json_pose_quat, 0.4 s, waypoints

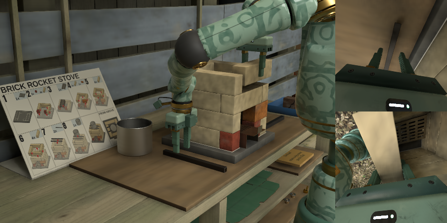R 332 -26 278, -1 0 -100, 100 0 -1, 49. L 446 224 56, 0 0 -100, 0 -100 0, 46. Base. Camera -296 1232 528, 60 -75 -27, -78 -62 0
{"right": {"position": [0.332, -0.026, 0.278], "rotation": [0.003, -0.706, -0.708, 0.002], "gripper": 0.049}, "left": {"position": [0.446, 0.224, 0.056], "rotation": [0.002, 1.000, -0.001, 0.000], "gripper": 0.046}, "base": [0.000, 0.000, 0.000]}

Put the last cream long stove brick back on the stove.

{"right": {"position": [0.338, -0.021, 0.258], "gripper": 0.038}, "left": {"position": [0.402, 0.222, 0.035]}}
